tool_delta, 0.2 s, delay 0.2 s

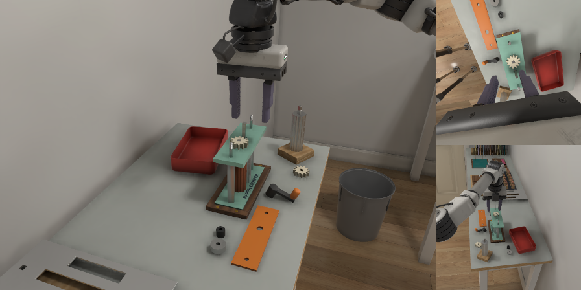R 54 278 610, 0 100 -1, -93 1 36, 46. Base. Camera 451, -1 49 87, 100 2 0

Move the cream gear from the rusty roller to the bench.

R516516546500500499460 B500500500
